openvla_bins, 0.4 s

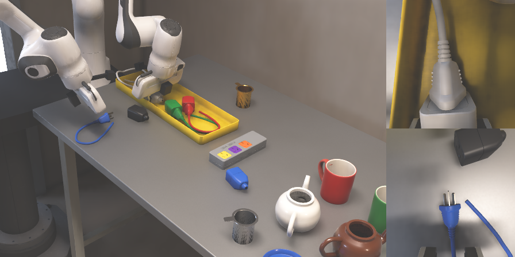R -313 -68 1595, 26 70 67, 56 46 -69, 28. L -134 -112 1756, -23 72 65, 67 -37 65, 43. Camera 861, 4 -85 -53

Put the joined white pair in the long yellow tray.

128 128 128 128 128 128 90 135 116 117 119 133 119 105
